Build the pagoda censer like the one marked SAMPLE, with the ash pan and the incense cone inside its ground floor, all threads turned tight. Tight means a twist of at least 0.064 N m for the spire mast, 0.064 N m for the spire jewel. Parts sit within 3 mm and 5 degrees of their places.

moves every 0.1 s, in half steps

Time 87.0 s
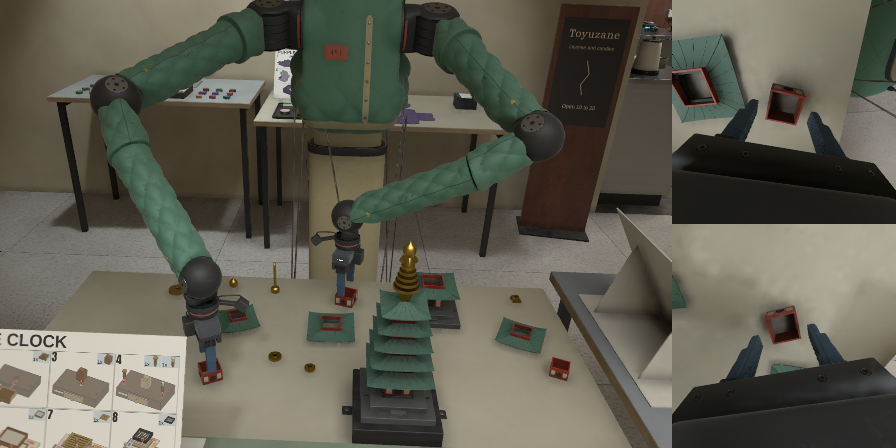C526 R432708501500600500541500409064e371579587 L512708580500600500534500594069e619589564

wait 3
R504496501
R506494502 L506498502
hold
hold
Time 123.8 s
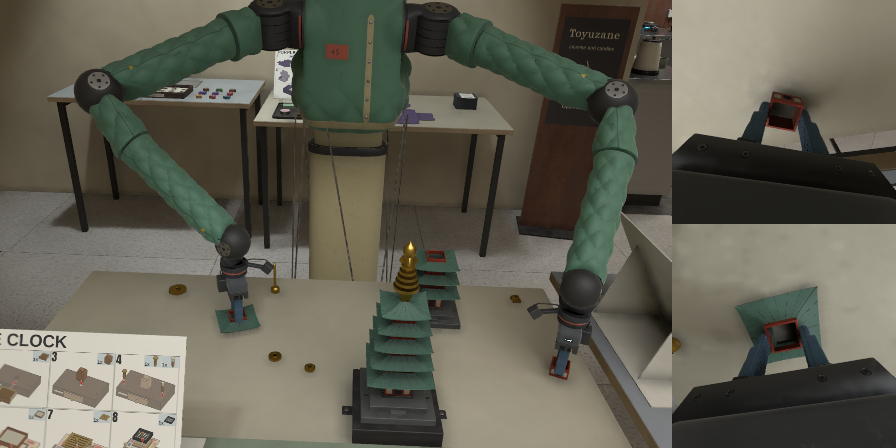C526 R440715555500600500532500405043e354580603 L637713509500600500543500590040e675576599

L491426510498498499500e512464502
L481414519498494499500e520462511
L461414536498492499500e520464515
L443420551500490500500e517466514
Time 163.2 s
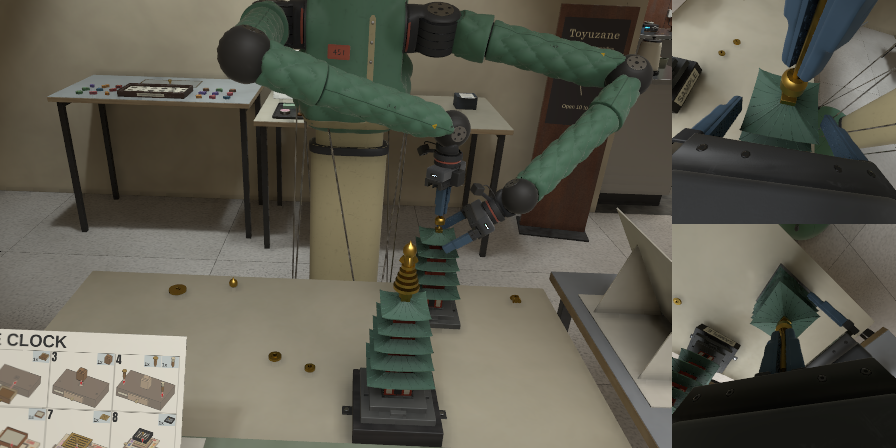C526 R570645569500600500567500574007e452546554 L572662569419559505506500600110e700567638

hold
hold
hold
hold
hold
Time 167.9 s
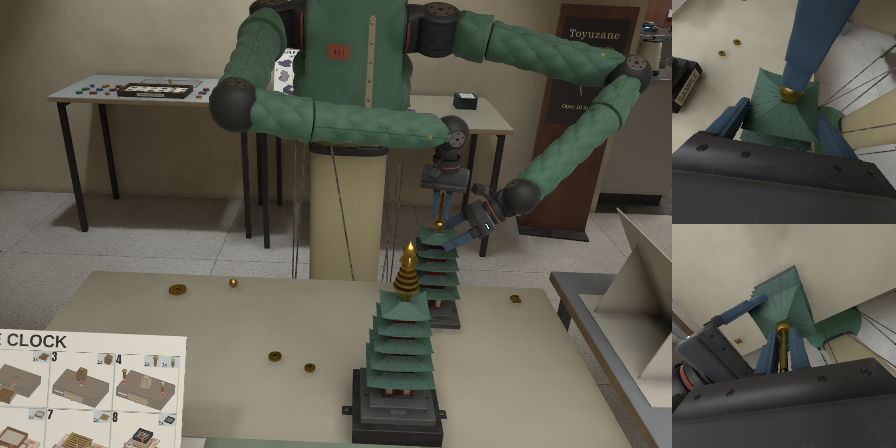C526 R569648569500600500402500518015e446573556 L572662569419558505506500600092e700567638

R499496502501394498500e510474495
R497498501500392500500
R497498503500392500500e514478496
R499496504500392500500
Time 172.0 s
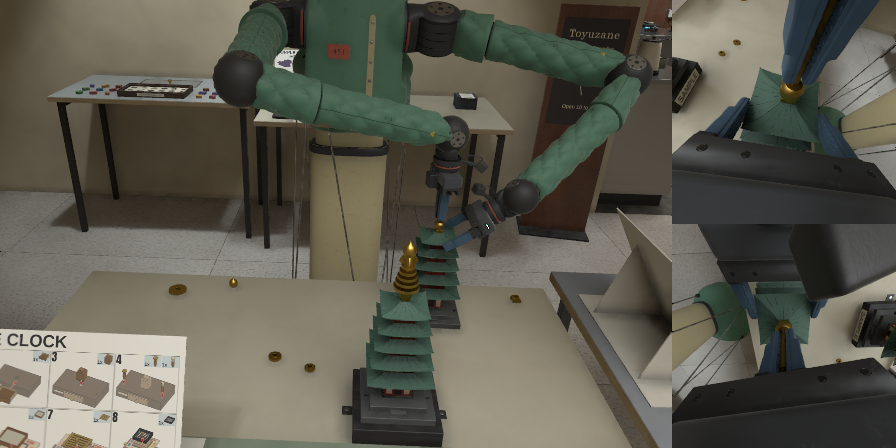C526 R570648569499600500504500400007e449559554 L572662569419558505506500600092e700567638

R499498502501606498500e497532503
R499498502500608500500
R499498502500610500500e499532504
R499498502501608498500
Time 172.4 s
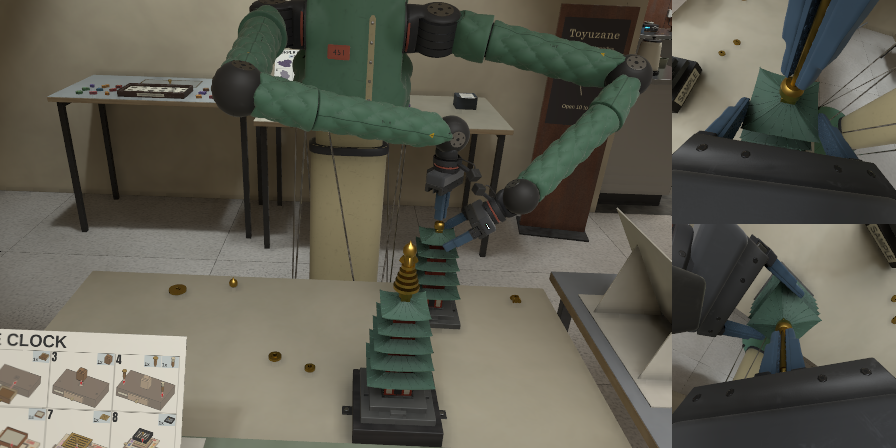C526 R570648569499600500430500429007e448565555 L572662569419558505506500600092e700567638

R499498502501608498500e496532505
R497498501500606500500
R499498502500608500500
R499498502500608500500e500536506
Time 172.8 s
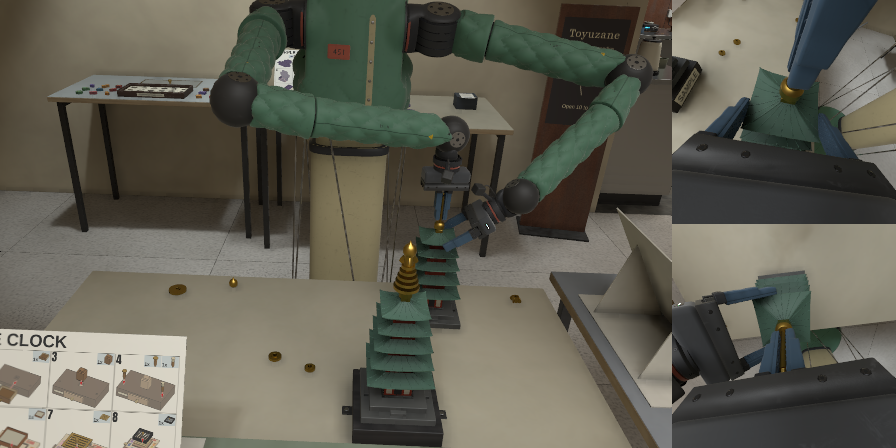C526 R570648569500600500400500505007e446572556 L572662569419558505506500600092e700567638

R497498501498600499510
R497498501499564497508
R499498504501520498500
hold
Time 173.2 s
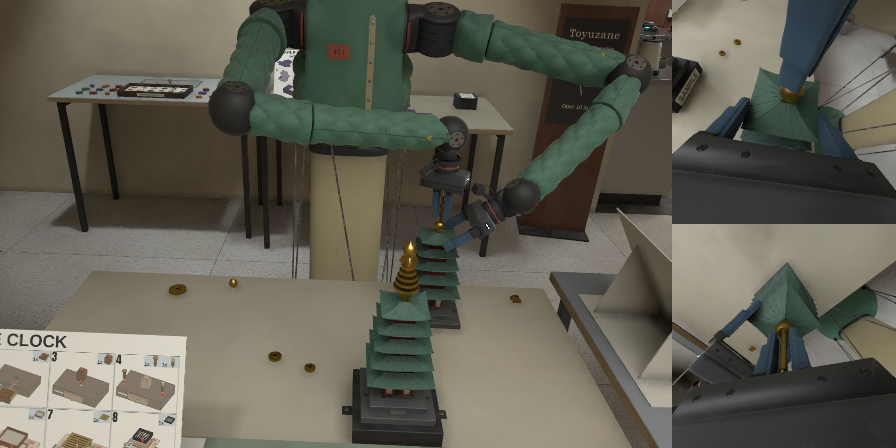C526 R570648569500600500414500551015e445576557 L572662569419558505506500600092e700567638

R499496502500492500500
R497496501500452500500
R497496503500412500500e513474494
R497498503500396500500
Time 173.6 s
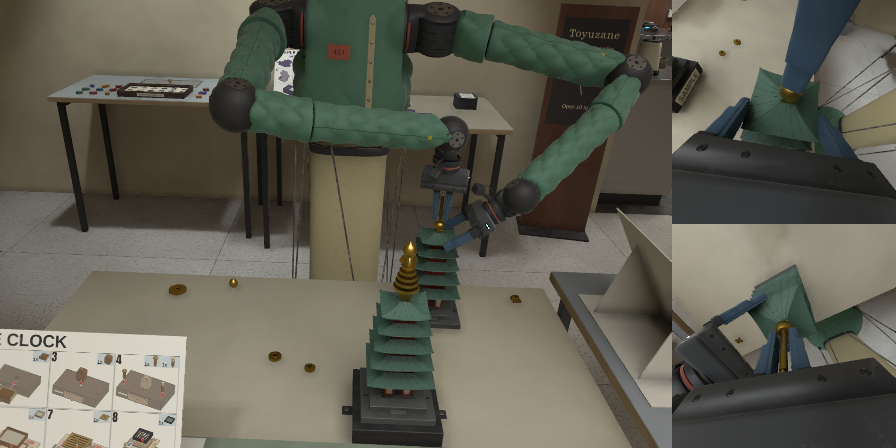C526 R570648569500600500402500518015e445572556 L572662569419558505506500600092e700567638

R499498502500392500500e515472494
R499496502500392500500
R497496503500392500500e514476496
R497496503500390500500
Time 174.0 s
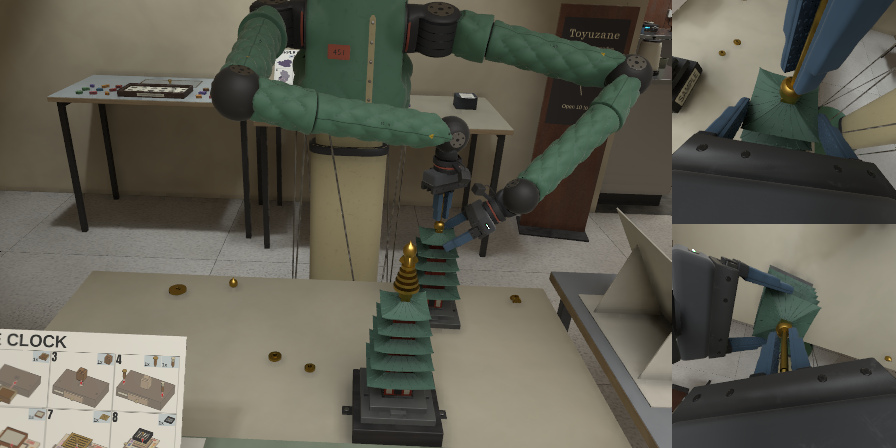C526 R570648569500600500420500440015e447566555 L572662569419558505506500600092e700567638

R497496501500392500500e514478496
R497498501500390500500
R497496501500392500500e511482497
R497498503500392500500
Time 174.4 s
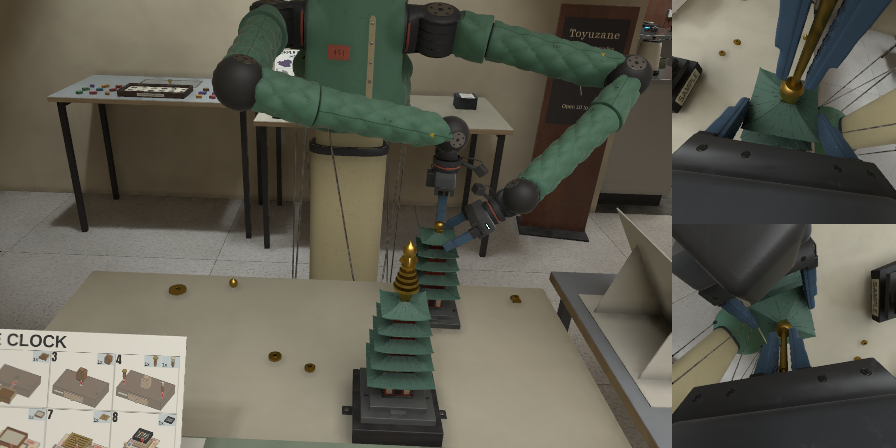C526 R570648569500600500491500400015e448560554 L572662569419558505506500600092e700567638

R499496504500392500500e513482498
R499496504500390500500
R499496502500390500500e513482498
R497498501500392500500
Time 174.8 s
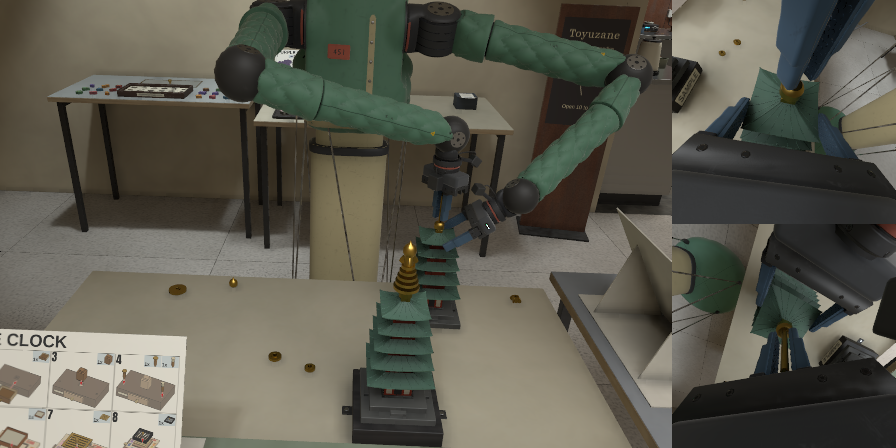C526 R570648569499600500568501427015e450555554 L572662569419558505506500600092e700567638

R497496501500394500500
R497498503500390500500e511490499
R499498504500392500500
R499496502500392500500e511490499
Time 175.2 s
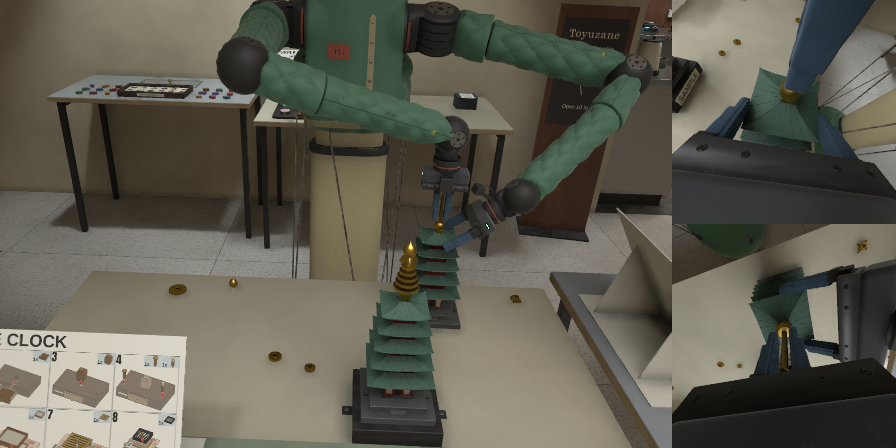C526 R570648569499600500600501500015e451551554 L572662569419558505506500600092e700567638

R497496501501392498500
R497496501501392498500e513490500
R497498503500398500500
R499498502500438500500
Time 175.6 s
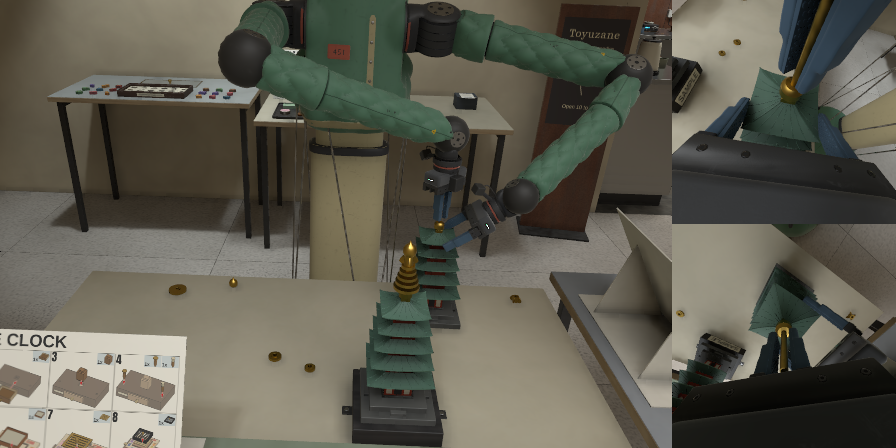C526 R570648569500600500569500573015e453548554 L572662569419558505506500600092e700567638

R499496502500478500500
hold
R497498503500502500485
R497498503
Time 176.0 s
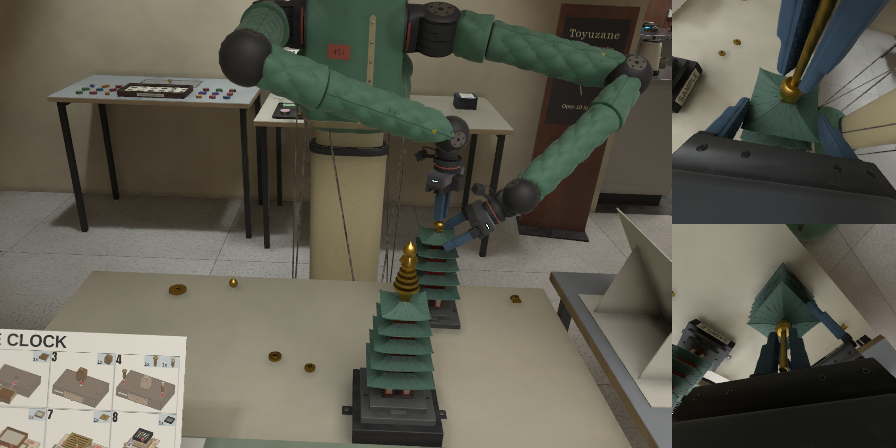C526 R570648569500600500562500579014e453548554 L572662569419558505506500600092e700567638

hold
hold
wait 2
R499496502498546499500
R497496501498592499500e500516500
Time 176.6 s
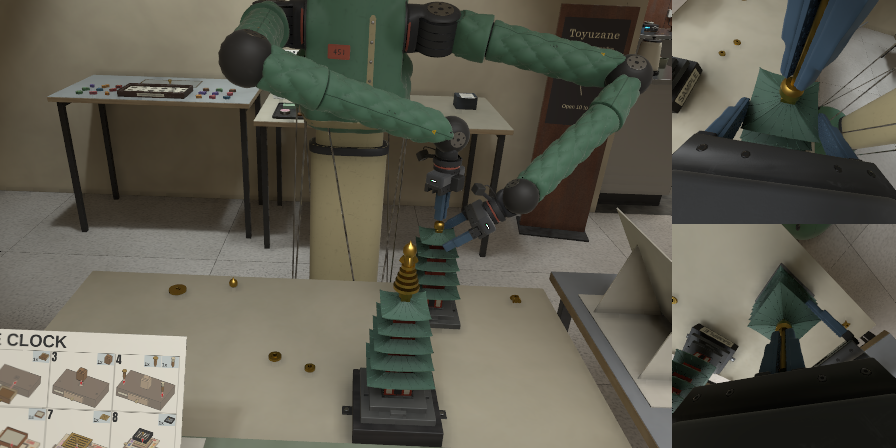C526 R570648569499600500572500569007e452548554 L572662569419558505506500600092e700567638

R497496501500606500500
R497496501500608500500e502522501
R497496503498608499500
R499496504498608499500e502520501
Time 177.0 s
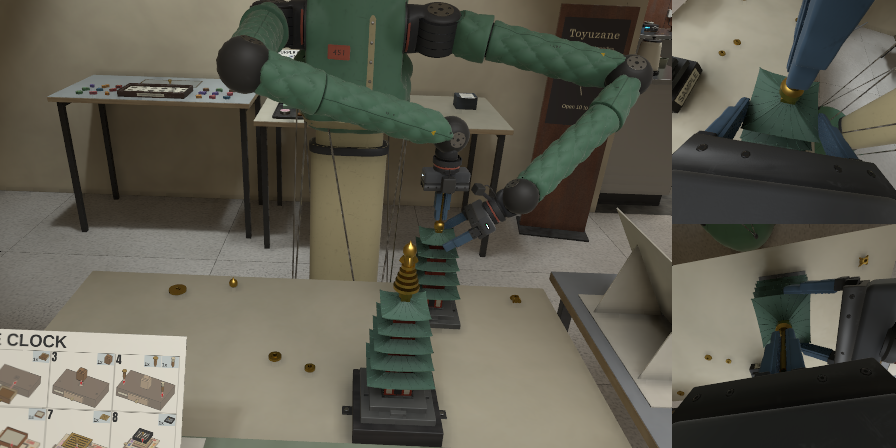C526 R570648569500600500600500494007e451552554 L572662569419558505506500600092e700567638

R499496502500610500500
R499496502500608500500e504524501
R497496503500608500500
R497496503500606500500e499526502
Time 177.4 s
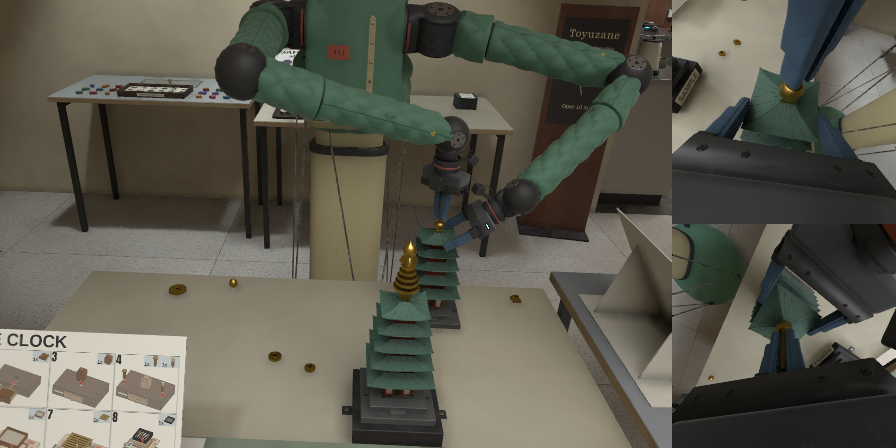C526 R570648569500600500563500422007e450556554 L572662569419558505506500600092e700567638

R497496503500608500500
R499496502500610500500e499526502
R499496504500608500500
R499496504500610500500e501526503
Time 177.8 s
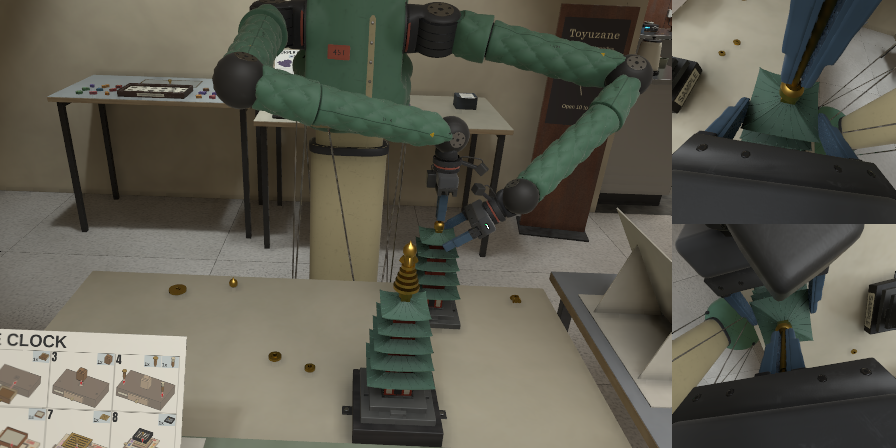C526 R570648569500600500484500401007e448560554 L572662569419558505506500600092e700567638

R499496502500608500500
R497496501500610500500
R497496503501608498500e496534505
R497496503501608498500
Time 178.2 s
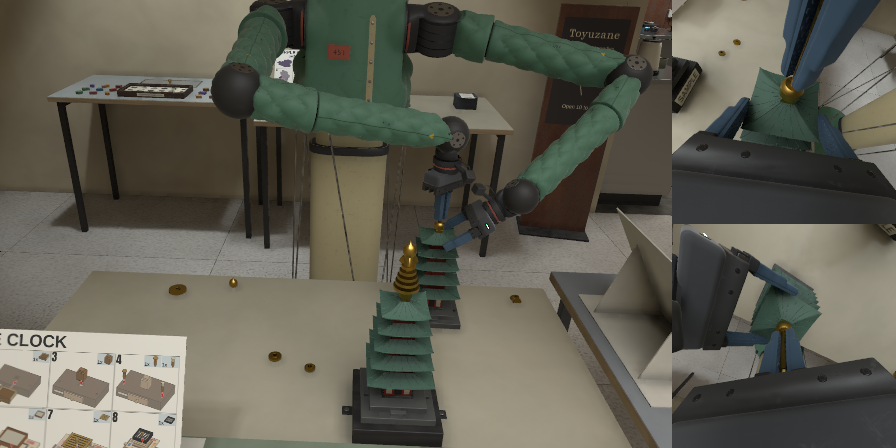C526 R570648569500600500422500437007e447566555 L572662569419558505506500600092e700567638

R499496504500608500500e501530504
R499496504500610500500
R499496502500610500500
R499496502501600498510e500534506
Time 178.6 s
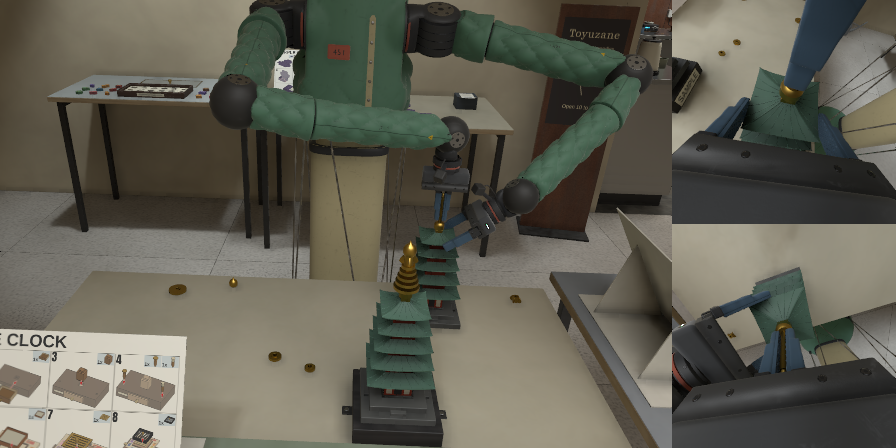C526 R570648569500600500403500524007e446573556 L572662569419558505506500600092e700567638

R499496504501564498508
R499496504
hold
R497498501500492500500
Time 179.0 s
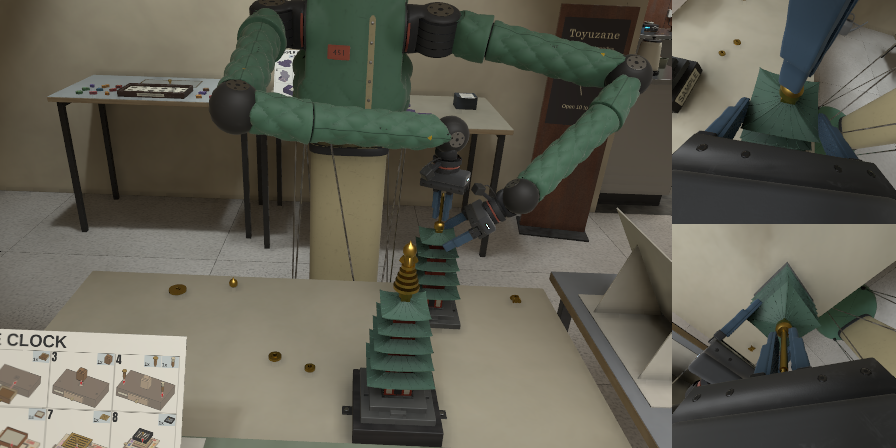C526 R570648569500600500414500550015e445575557 L572662569419558505506500600092e700567638

R497498501500454500500
R497498501500414500500e512478495
R499498504500396500500
R499496504500392500500e515472494
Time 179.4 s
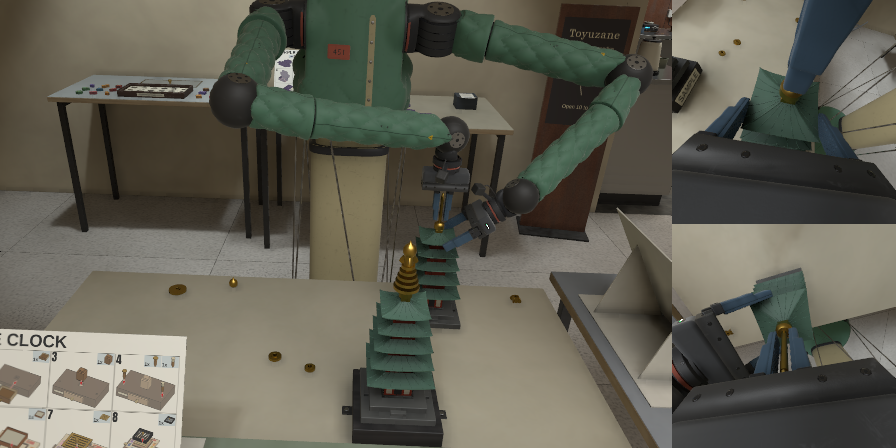C526 R570648569500600500400500498015e446570556 L572662569419558505506500600092e700567638

R497496503500390500500
R497496501500392500500e512476495
R497498501501390498500
R497496501500392500500e509480497
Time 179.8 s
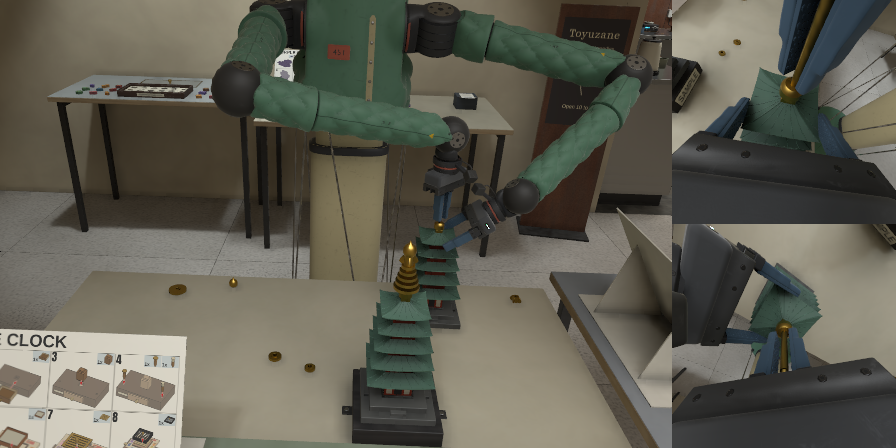C526 R570648569500600500434500425015e447564555 L572662569419558505506500600092e700567638

R497496501500392500500
R499496502500392500500e516476497
R499498504500392500500
R499496504500392500500
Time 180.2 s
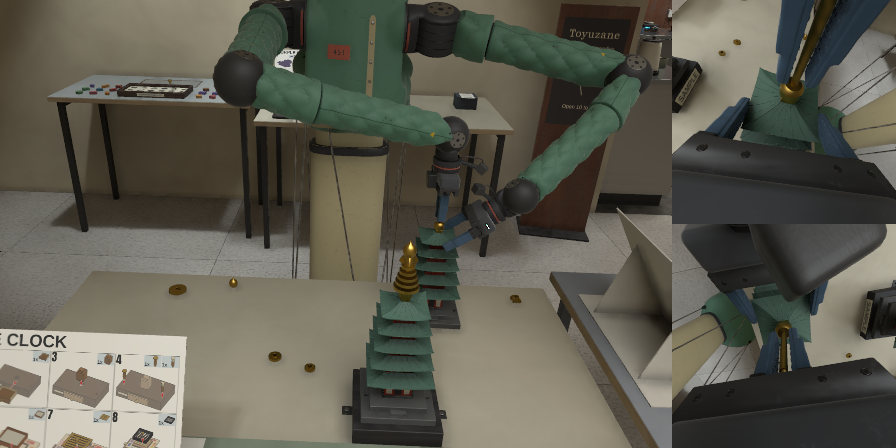C526 R570648569500600500512500401015e449558554 L572662569419558505506500600092e700567638

R497498503500392500500e515486499
R497498501500390500500
R499496502500392500500
R497496501500392500500e511488499
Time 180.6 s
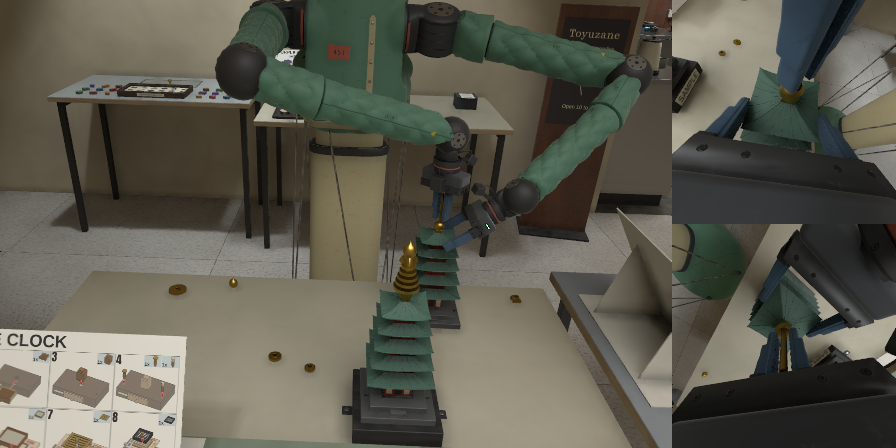C526 R570648569499600500581501442015e451554554 L572662569419558505506500600092e700567638

R497496503500392500500
R497498503501390498500e511488499
R499498504501392498500
R497494501498392499500
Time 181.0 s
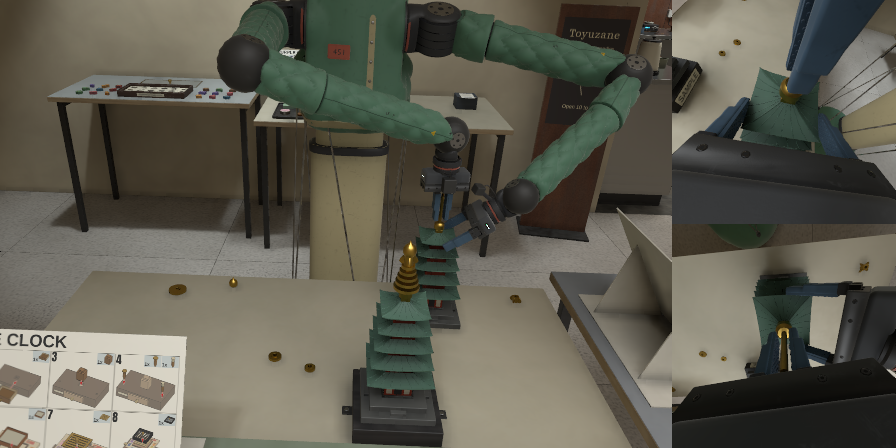C526 R570648569500600500598500521015e452550554 L572662569419558505506500600092e700567638

R497496501498390499500e511486499
R497498501500398500500
R499498502500440500500
R499496502500480500500
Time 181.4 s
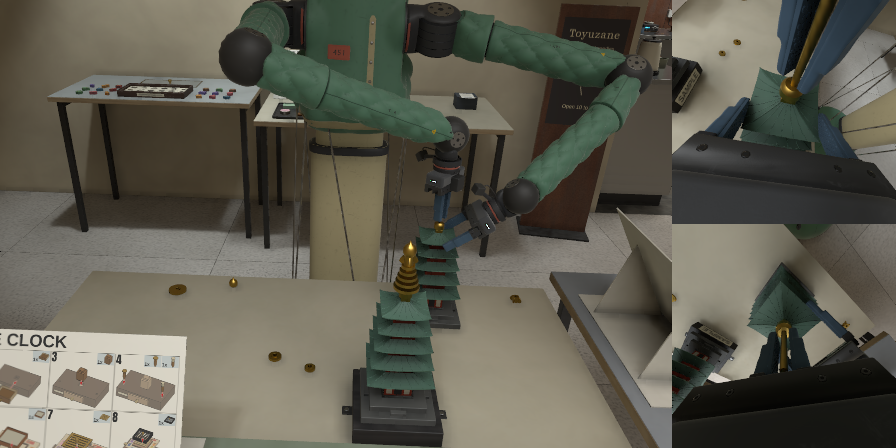C526 R570648569500600500564500577015e453547554 L572662569419558505506500600092e700567638

hold
R497496501500500500485
hold
hold
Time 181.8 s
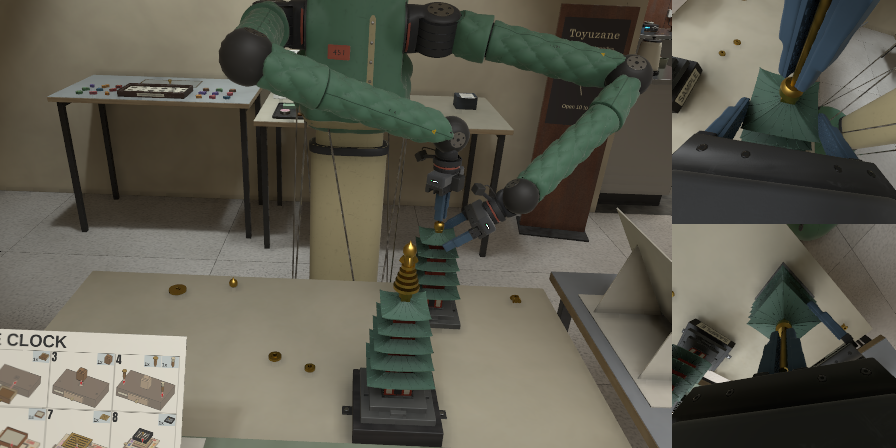C526 R570648569500600500561500579007e453547554 L572662569419558505506500600092e700567638

hold
hold
hold
R497498503500546500500
R497498503500594500500e502520501
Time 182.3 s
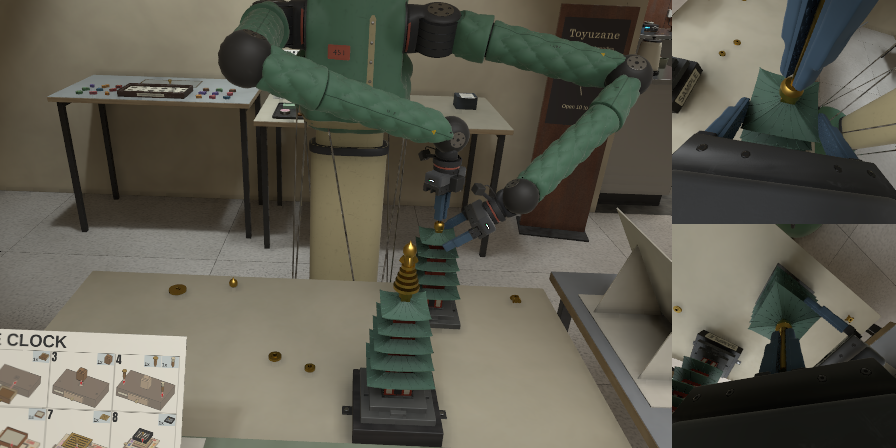C526 R570648569500600500578500562007e452548554 L572662569419558505506500600092e700567638

R497498503500608500500
R499498504500610500500e502522501
R499498504500608500500
R499498504500608500500e502522501
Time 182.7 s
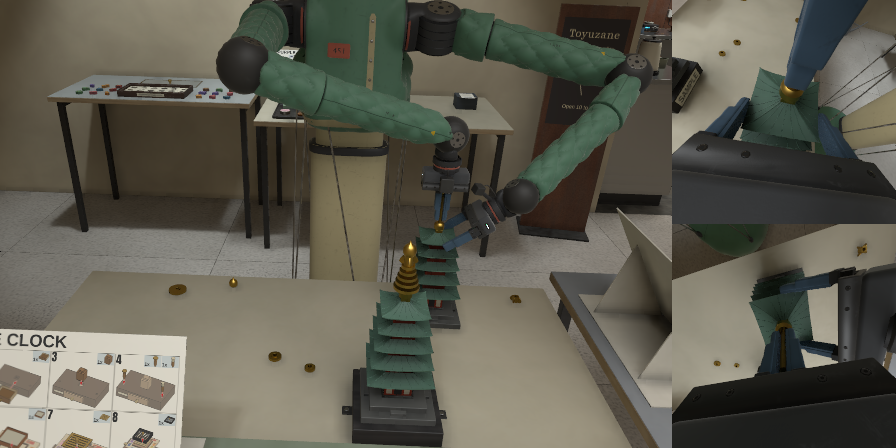C526 R570648569500600500599500483007e451551554 L572662569419558505506500600092e700567638

R499498504500608500500
R499498504500608500500
R499498504500608500500e504524501
R499498504500608500500
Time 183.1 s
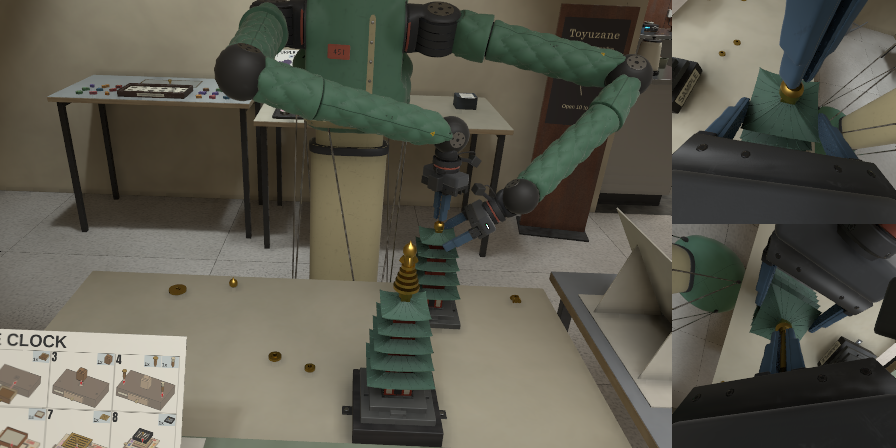C526 R570648569500600500554500416007e450555554 L572662569419558505506500600092e700567638

R499498504500606500500
R499498502500608500500e499526502
R499498502500608500500
R499498504500610500500
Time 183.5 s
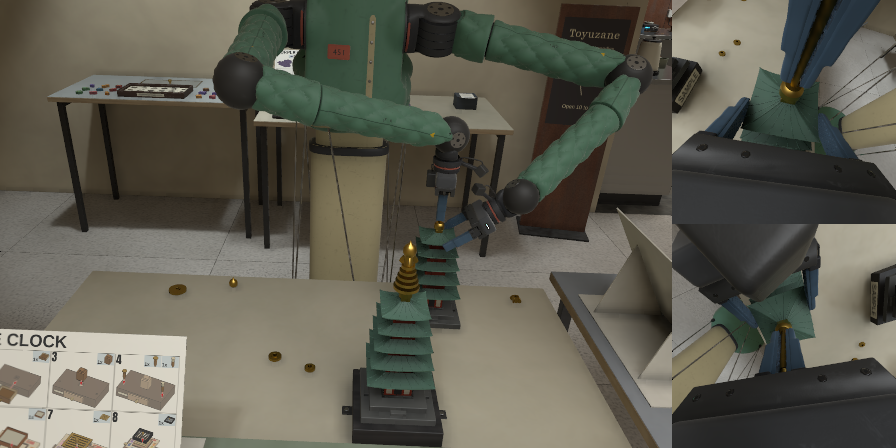C526 R570648569499600500475500403007e449560554 L572662569419558505506500600092e700567638

R499498504501606498500e499532504
R499498502501610498500
R499498502500610500500e499532504
R499498502500608500500
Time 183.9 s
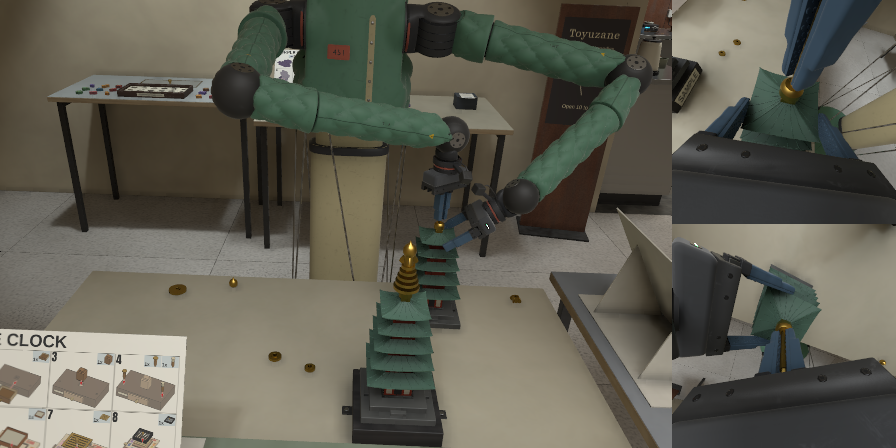C526 R570648569499600500411500454007e447565555 L572662569419558505506500600092e700567638

R499498502501610498500e498534506
R497498501499608497500
R497498501500610500500
R499498502500602500510e500536506
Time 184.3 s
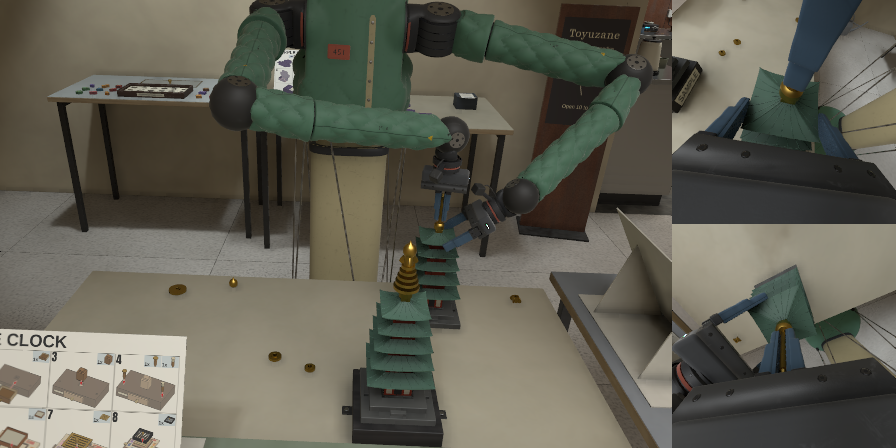C526 R570648569500600500406500534007e446573556 L572662569419558505506500600092e700567638

R499498502500562500508
hold
hold
R497496503498492499500
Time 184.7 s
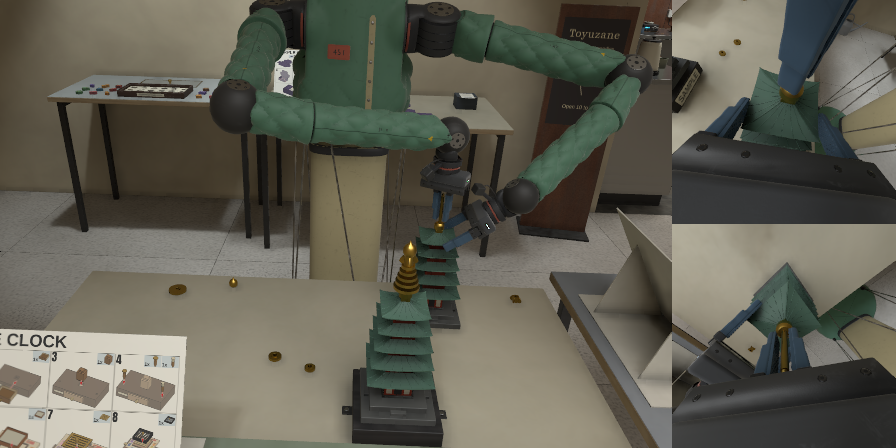C526 R570648569500600500413500550015e446575557 L572662569419558505506500600092e700567638

R497496503498454499500
R497498503501412498500e512478495
R499498504500394500500
R499496502500390500500
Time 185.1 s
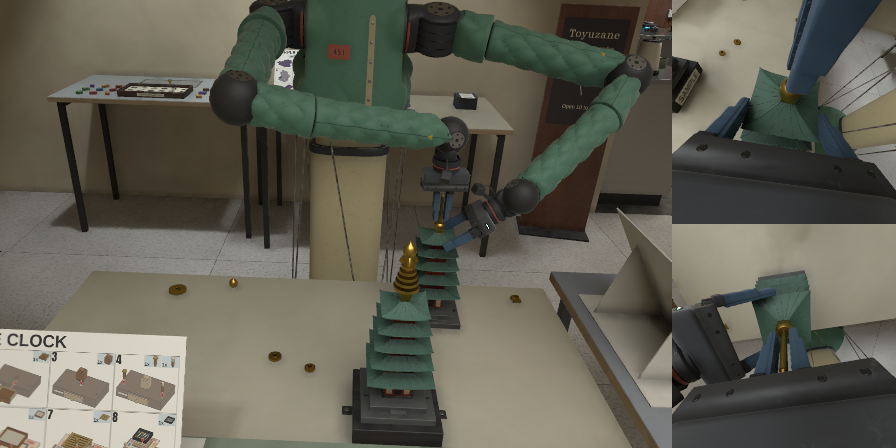C526 R570648569500600500401500487015e446570556 L572662569419558505506500600092e700567638

R499496502500392500500e512476495
R497496501500392500500
R497496503500392500500e514476496
R497498503500392500500
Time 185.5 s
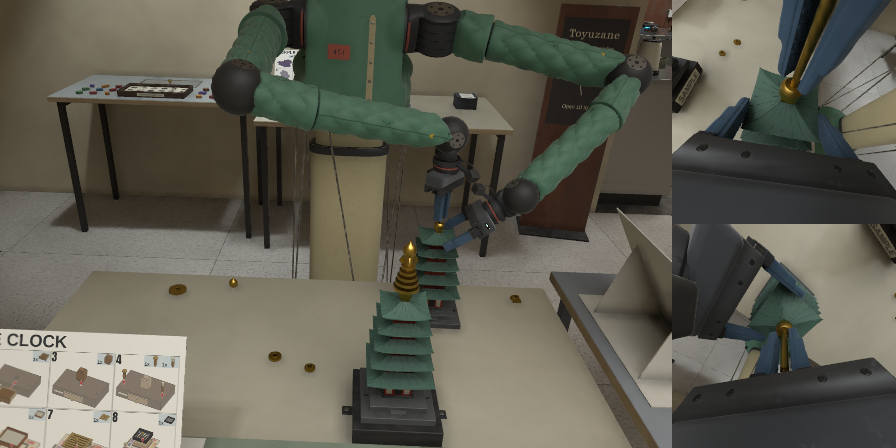C526 R570648569500600500442500418015e448563555 L572662569419558505506500600092e700567638

R497496501500390500500
R497498501500390500500e518478497
R497498501500392500500
R497496501500394500500
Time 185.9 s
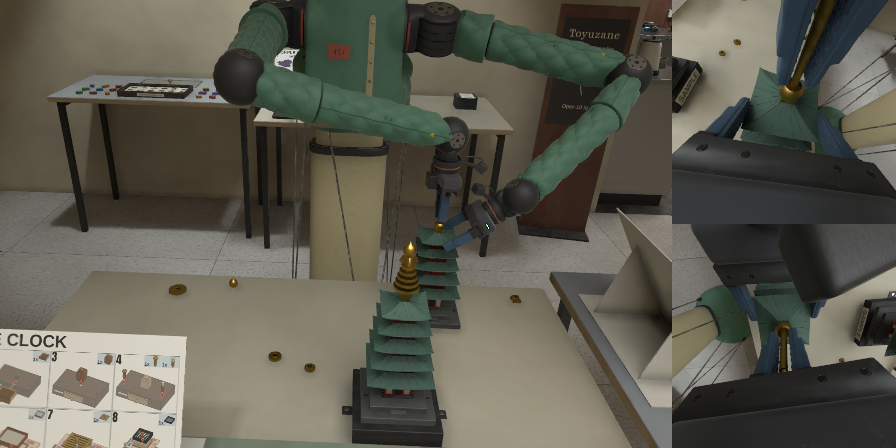C526 R570648569500600500522500403015e449558554 L572662569419558505506500600092e700567638

R497496503500390500500e515486499
R499496504500392500500
R499496502500390500500
R499498502500392500500e515486499
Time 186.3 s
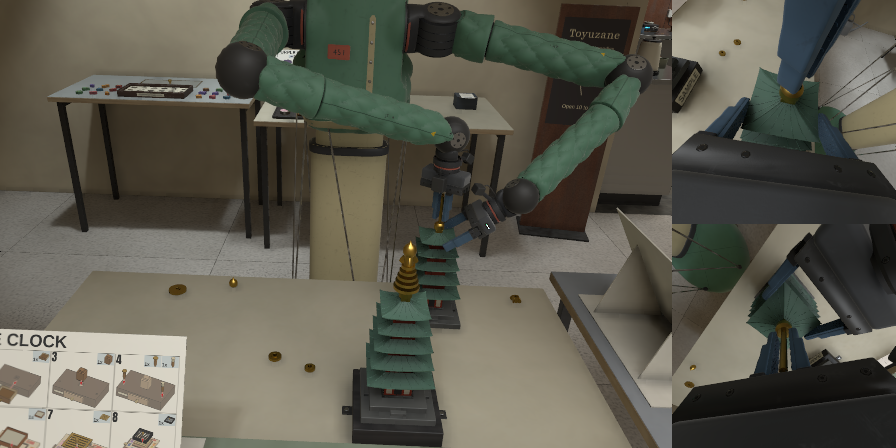C526 R570648569499600500587501451015e451554554 L572662569419558505506500600092e700567638

R497498503500394500500
R497496503500392500500
R497496501501392498500e513488500
R497498501501392498500
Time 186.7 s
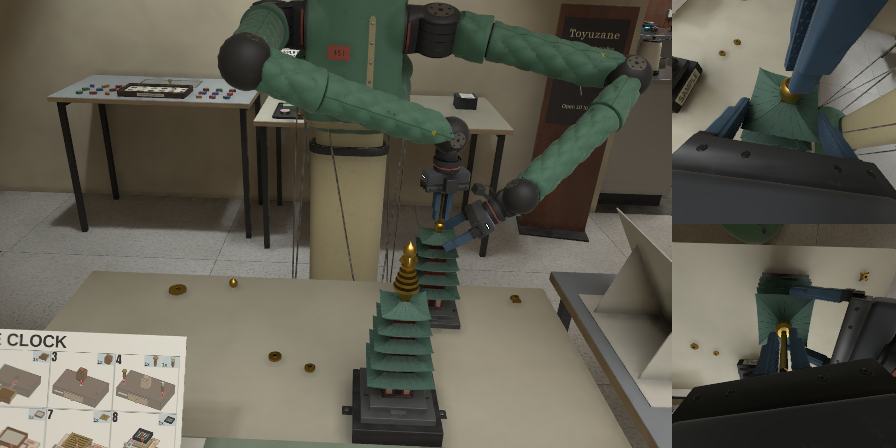C526 R570648569500600500595500532015e452550554 L572662569419558505506500600092e700567638

R497496501498392499500
R499498504498402499500
R499496502500440500500e513496500
R497496501500478500500
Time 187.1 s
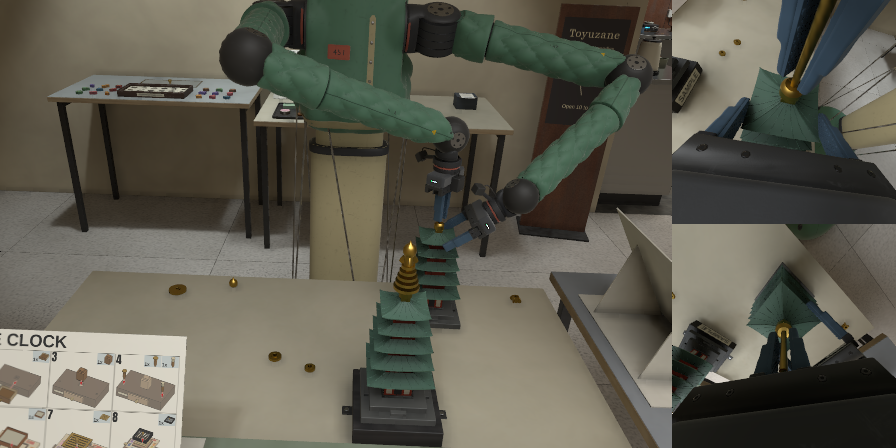C526 R570648569500600500562501579015e453547554 L572662569419558505506500600092e700567638

hold
R499498504500500500485
hold
hold
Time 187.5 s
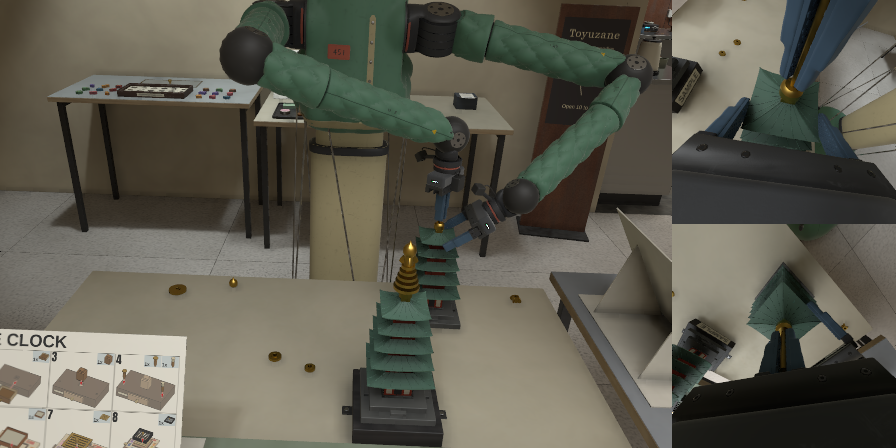C526 R570648569500600500561500579007e453547554 L572662569419558505506500600092e700567638

hold
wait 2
R497498503500546500500
R497498503500592500500
R497498503500608500500e500520500
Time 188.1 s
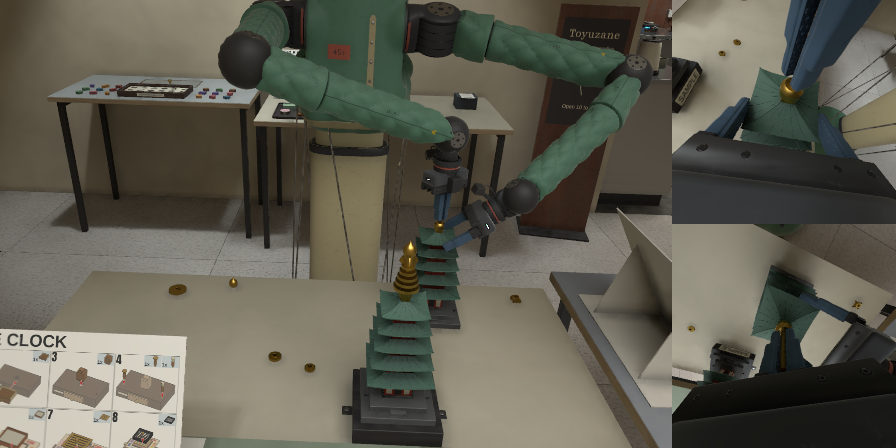C526 R570648569500600500590500544007e452549554 L572662569419558505506500600092e700567638

R497498503500608500500
R499498504500608500500
R499498504500610500500e502522501
R497498503500608500500
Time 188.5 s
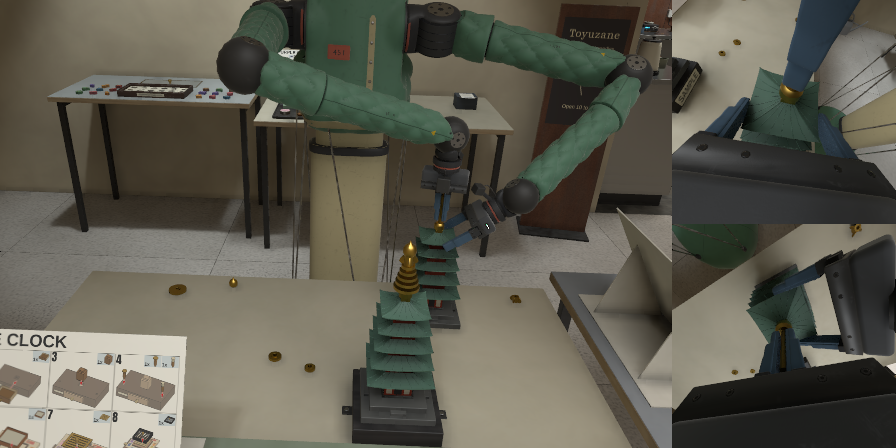C526 R570648569500600500593500463007e451552554 L572662569419558505506500600092e700567638

R499498502500606500500
R499498502500608500500e497530501
R497498503500608500500
R499498504501608498500e499524502
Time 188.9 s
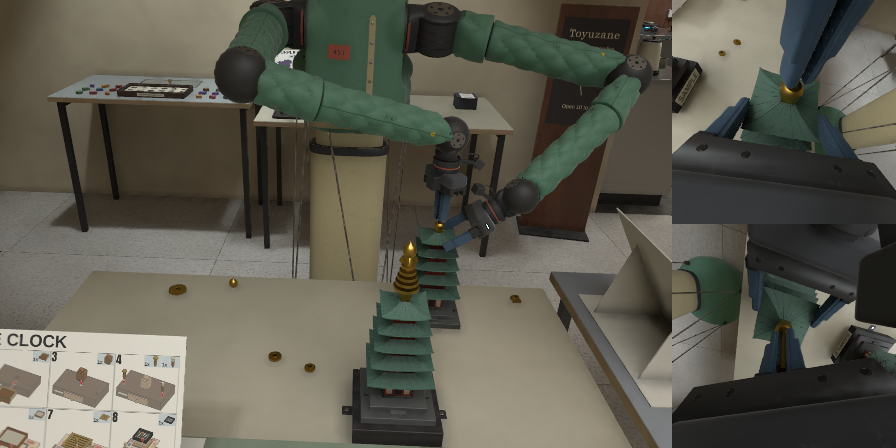C526 R570648569500600500536500407007e450557554 L572662569419558505506500600092e700567638

R499498504500608500500
R499498504500610500500
R499498502501610498500e497532503
R499498502501610498500
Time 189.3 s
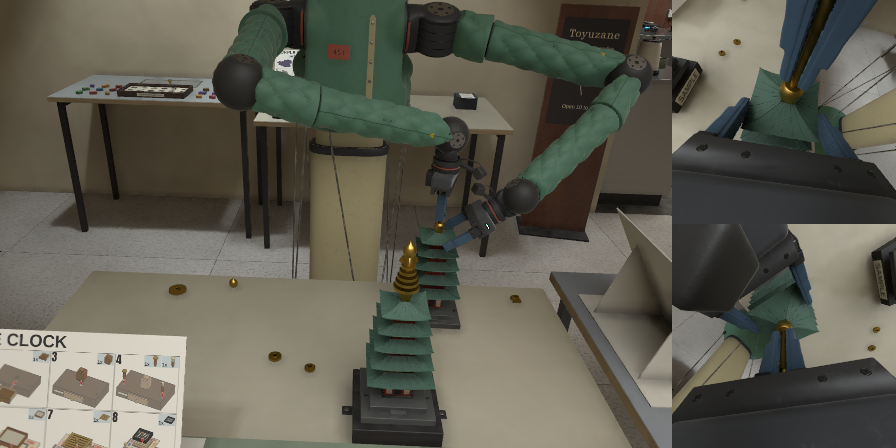C526 R570648569500600500455500411007e448561555 L572662569419558505506500600092e700567638

R499498502500608500500
R499498502500608500500e499532504
R497498501501608498500
R497498503499608497500
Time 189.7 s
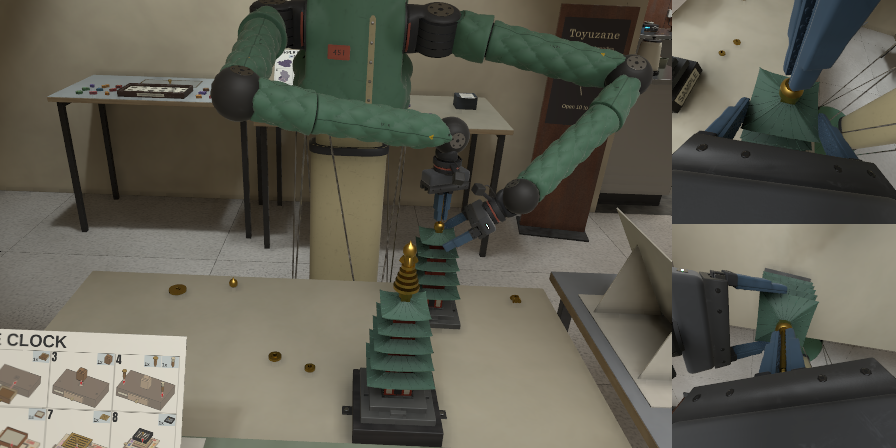C526 R570648569500600500404500474007e447567555 L572662569419558505506500600092e700567638

R499498504498608499500e498534506
R499498502500608500500
R499498502500600500510e500534506
R497498501498562499508
